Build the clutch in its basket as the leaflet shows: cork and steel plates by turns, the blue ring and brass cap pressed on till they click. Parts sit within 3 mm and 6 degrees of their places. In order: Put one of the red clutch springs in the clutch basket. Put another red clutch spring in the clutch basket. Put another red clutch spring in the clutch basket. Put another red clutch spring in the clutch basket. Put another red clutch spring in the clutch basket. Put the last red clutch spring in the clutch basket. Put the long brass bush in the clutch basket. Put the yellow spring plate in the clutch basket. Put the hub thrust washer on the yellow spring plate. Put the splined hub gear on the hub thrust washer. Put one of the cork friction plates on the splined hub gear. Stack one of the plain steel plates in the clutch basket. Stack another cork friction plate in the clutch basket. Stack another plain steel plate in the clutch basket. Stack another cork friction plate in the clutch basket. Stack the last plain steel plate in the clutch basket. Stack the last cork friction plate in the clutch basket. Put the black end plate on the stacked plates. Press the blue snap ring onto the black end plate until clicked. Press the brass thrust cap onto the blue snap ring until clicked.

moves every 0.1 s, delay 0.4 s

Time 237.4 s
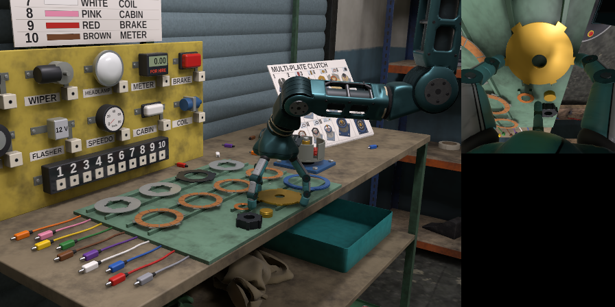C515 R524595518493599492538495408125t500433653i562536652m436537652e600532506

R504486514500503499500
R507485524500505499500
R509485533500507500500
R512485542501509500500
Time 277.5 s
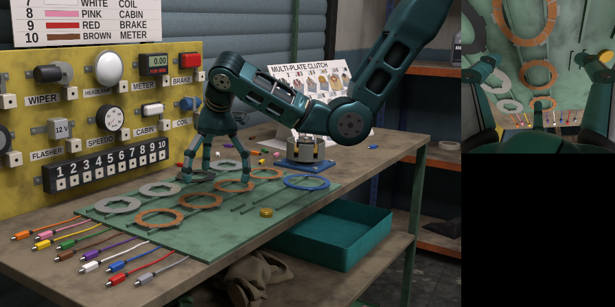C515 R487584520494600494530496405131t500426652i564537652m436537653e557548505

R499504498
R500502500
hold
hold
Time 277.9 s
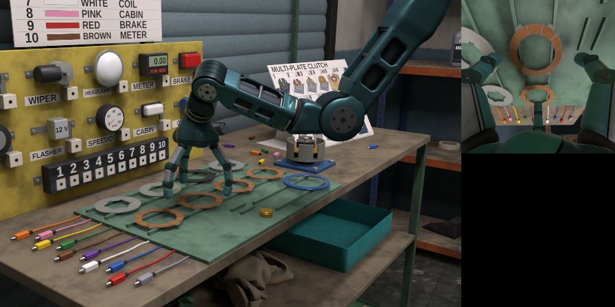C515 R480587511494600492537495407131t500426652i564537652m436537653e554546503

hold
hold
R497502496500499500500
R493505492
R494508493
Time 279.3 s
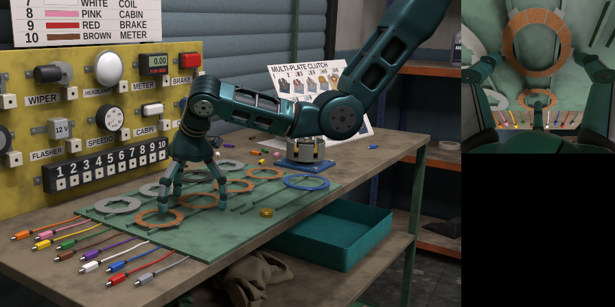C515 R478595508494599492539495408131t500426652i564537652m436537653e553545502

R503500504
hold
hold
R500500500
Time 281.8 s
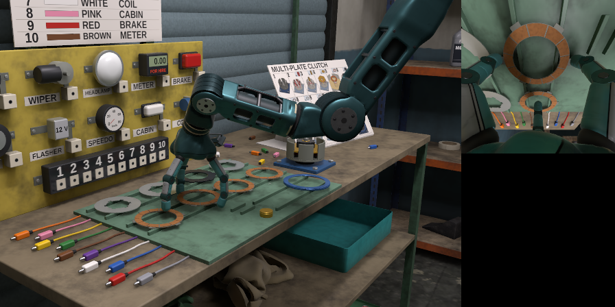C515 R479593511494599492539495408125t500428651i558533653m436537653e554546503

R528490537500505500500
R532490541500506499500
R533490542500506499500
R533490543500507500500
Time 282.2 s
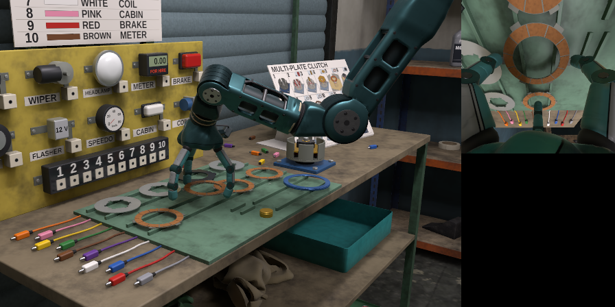C515 R485588519493599492535495406125t500428651i558533653m436537653e559549506

R532490543500507500500
R533490543500507499500
R533490543500507499500
R533490542501508499500
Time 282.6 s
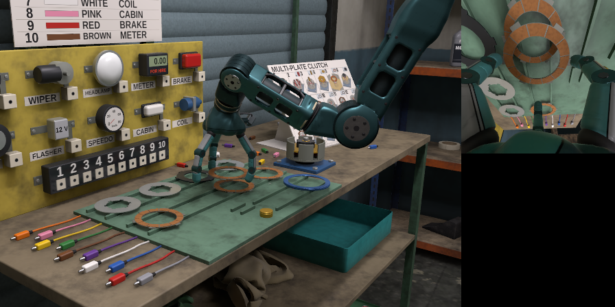C515 R497585534492599492528495404125t500428651i558533653m436537653e565552511

R532490542501508500500
R532490542501508500500
R533491543500508499500
R533492543500508499500
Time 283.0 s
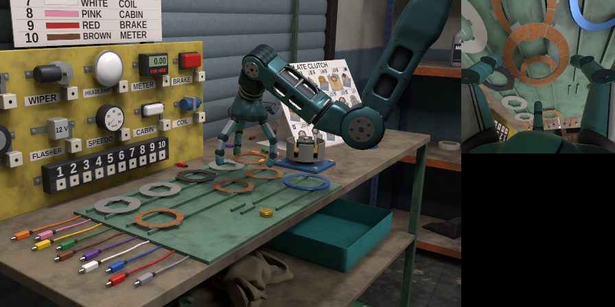C515 R512580554492599493517494402125t500428651i558533653m436537653e573554518

R532492543500508500500
R532493543501508500500
R532494543501508499500
R532496542501508499500
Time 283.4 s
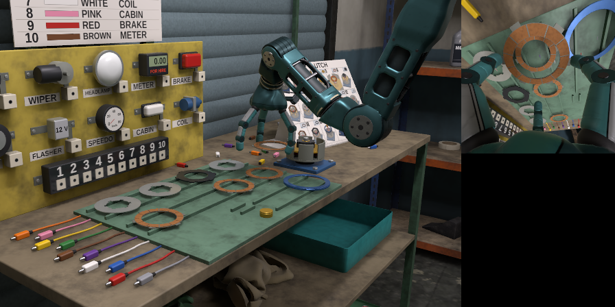C515 R526576571491599494505494400125t500428651i558533653m436537653e576554524

R529499538501507500500
R525501532501505500500
R518503523500504499500
R511504514
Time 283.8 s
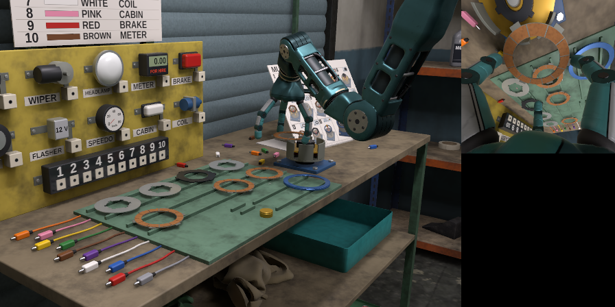C515 R539574589491599495494494400125t500428651i558533653m436537653e578552532

R505504506
R502504502
hold
hold
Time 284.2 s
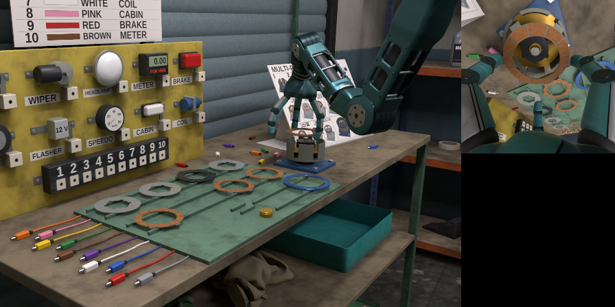C515 R547575599490599495488494401125t500428651i558533653m436537653e580551536

hold
hold
hold
R500501498500499500500
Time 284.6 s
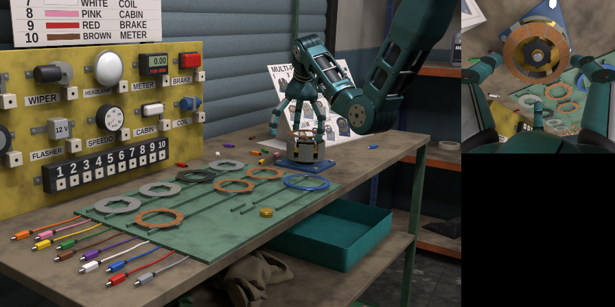C515 R548576600491599496488495401125t500428651i558533653m436537653e581551537

R501504498500497500500
R501506498
R501507499
R500507500
R500506500
R500505500
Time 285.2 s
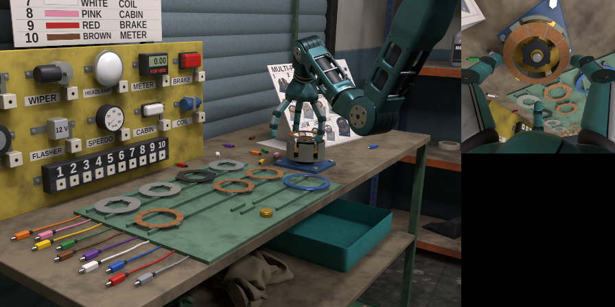C515 R548578599491599495491495401125t500428651i558533653m436537653e582552536

R500505500
R500507500
R500508500
R500510500
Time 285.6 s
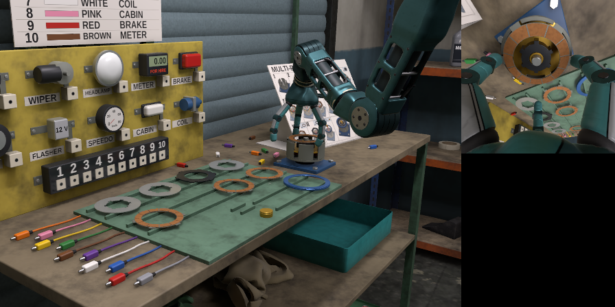C515 R548580599491599495491494401125t500428651i558533653m436537653e582552535

R500510500
R500508500
R500504500
Rt500504502i496498500
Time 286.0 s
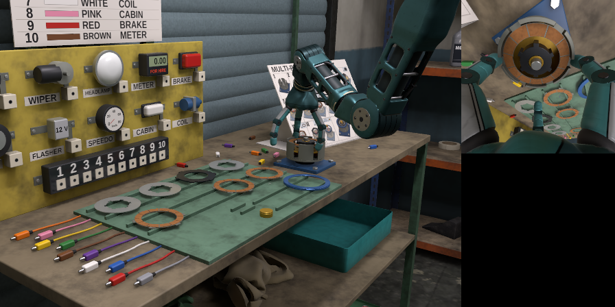C515 R548583600491599495491494401125t500428651i558533653m436537653e583553534

Rt500507503i495497500
Rt500509504i494496500
Rt500513503i492495500
R500501499t500506503i502501501
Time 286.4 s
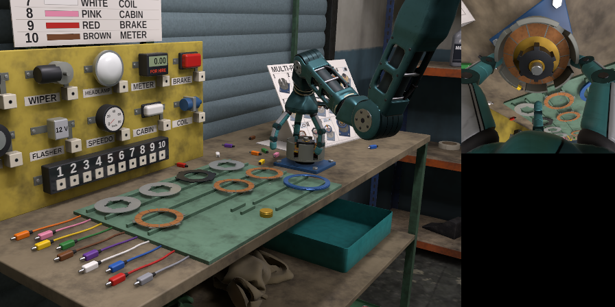C515 R548586600491599496491495401125t500428651i558533653m436537653e583553533

hold
Rt500504502i502501501
Rt500500501i503502500
Rt500495499i505503499
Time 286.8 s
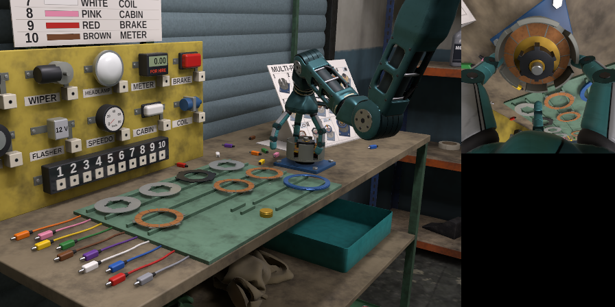C515 R548585600491599496491495401125t500429654i559534652m436537653e583553533

Rt500491497
Rt500487496i502501500
Rt500489496
Rt500496499
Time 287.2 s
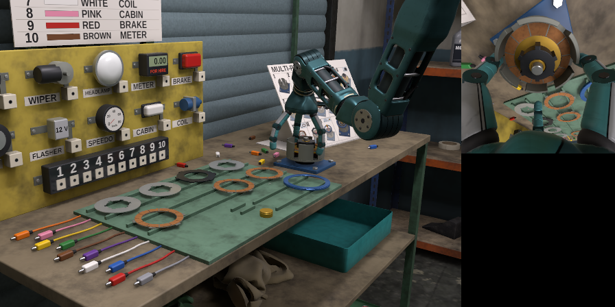C515 R548586599491599496491495401130t500427655i563537653m436537653e583553533

Rt500501501
Rt500504502
Rt500504501i499500500
hold
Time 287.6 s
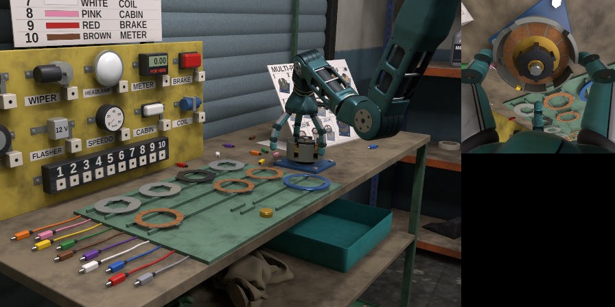C515 R548586599491599495491495401139t500415651i565538652m436537653e583553533

R500499500t500505500i498499500m502499500
R500493500t500509500i493496500m507496500
R500485500t500513500i490494500m510494500
R500480500t500511500i490494500m510494500
R499479500t500508500i490494500m510494500
R497482499500498500500t500496500i489494500m510494500
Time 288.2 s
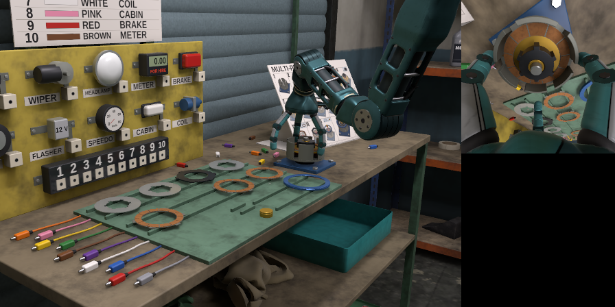C515 R548585599491599495491494401130t500424653i563536652m439535653e583553533

R494485497500497499500t500492500i489494500m510494500
R490489495501495499500i490494500m510494500
R486492494502494499500i490494496m510494495
R483495492502492499500i490494492m510494491
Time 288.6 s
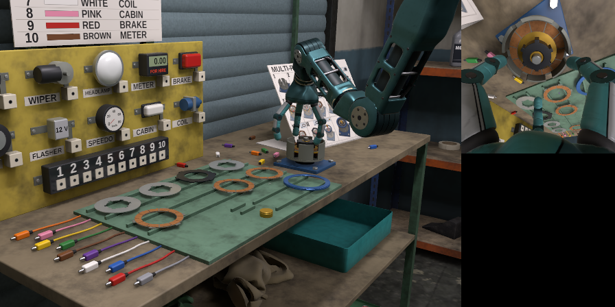C515 R547577599491599496491495401103t500434653i550529652m451528653e581552536

R480497491502491499500i490494488m510494486
R479499490502491499500i489494488m510494489
R479501490502491499500t500514500i498499501m501499501
R480504490503491499500t500512500i500500498m500500498
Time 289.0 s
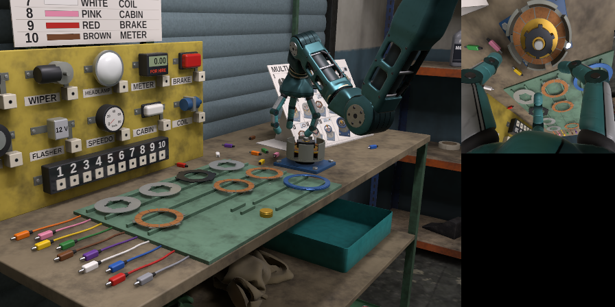C515 R542573597493600497500497400087t500426653i536521649m465520648e579551536

R480506490503491500500t500514500i498499497m502499497
R480508490503491500500t500513499i498499494m502499495
R480509490502491500500t500514500i498499497m502499498
R480511490502491499500t500512500i499499499
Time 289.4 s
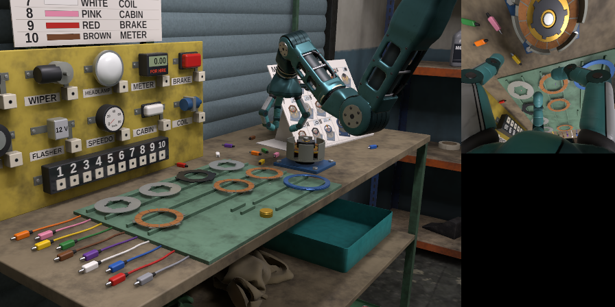C515 R534573593495600500513500401071t500436653i529517642m471517641e576551533

R479511491503491500500t500512494
R479511491503491500500t500511490
R480511490503491500500t500509489
R480512490503491500500t500507490
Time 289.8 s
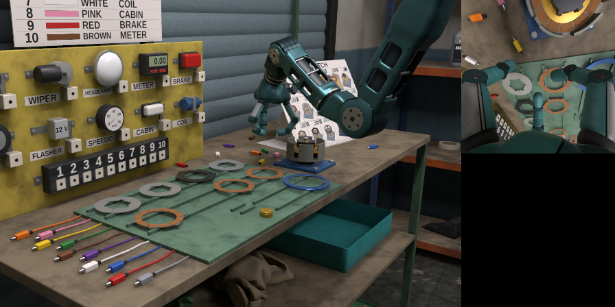C515 R525577589496600503526504403056t500452653i526515636m474515636e574552530

R480512490503491501500t500505493
R480512490503491501500t500504496
R480512491503491501500t500503500
R482511491502492501500t500501501i497498499m503498499
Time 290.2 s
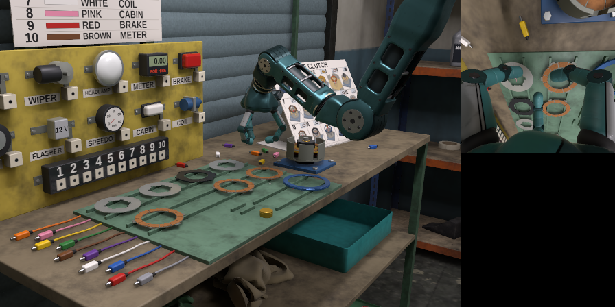C515 R517582585496600506538508408046t500465640i526515636m474515636e573552527

R485510493502493500500t500500499i499500500m501500500
R489509495502495500500t500501499
R493508497501497501500
R497506498
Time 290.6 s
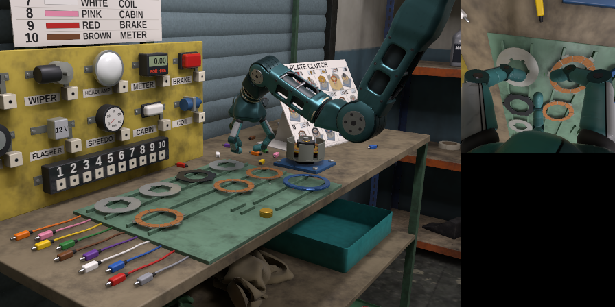C515 R509587581494599509549511414043t500470637i525515636m475515636e572552525

R499504499
R500502500
hold
hold
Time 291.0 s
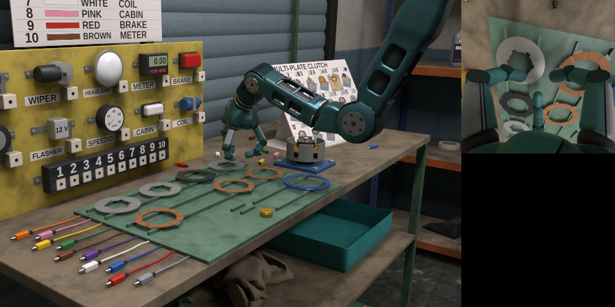C515 R505590580493599511553513416041t500470636i525514636m475514636e572553524

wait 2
R499503502500495500500
R498507503500491500500
R498512502500493500500
R499514501
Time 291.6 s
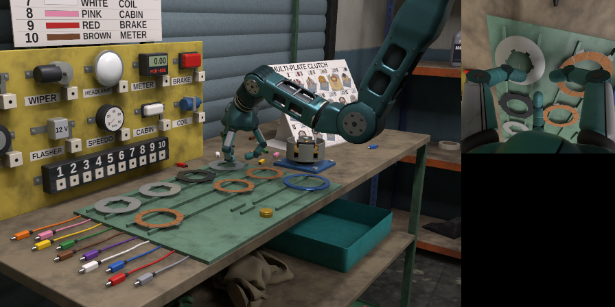C515 R505591580493599511553513416041t500470636i525514636m475514636e572553524

R500514500
R501512499500500500500
R501509499
R500506500
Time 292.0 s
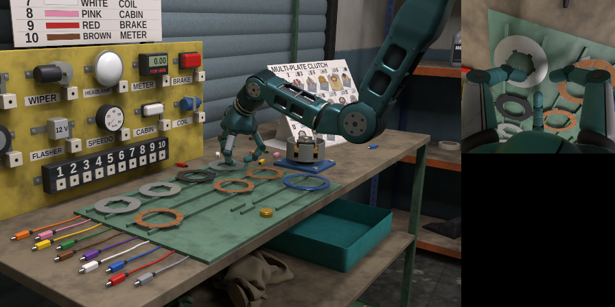C515 R504595581492599510560513421041t500470636i525514636m475514636e573553524

hold
hold
hold
Rt500503500i498499500m502499500
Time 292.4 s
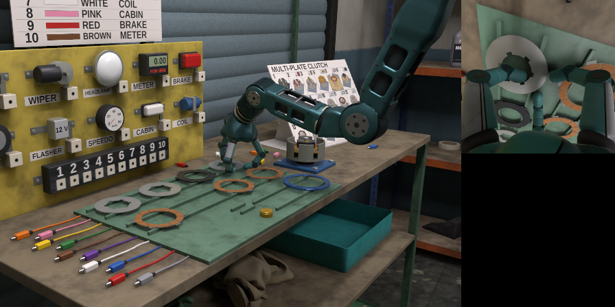C515 R505599581492599510561513421041t500470636i525514636m475514636e574553524

Rt500508500i493496500m507496500
Rt500512500i490494500m510494500
Rt500510500i490494500m510494500
Rt500501500i499499500m501499500
Rt500499498i498499497m502499497
R500503500t500500497i497498496m503498496
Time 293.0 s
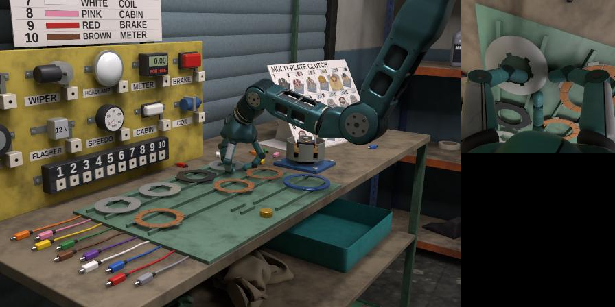C515 R505599581492599510560513421032t500476636i521512636m479512636e574553524

Ri497498497
Rt500504498i496498499m504497498
Ri497498500m504497499
hold
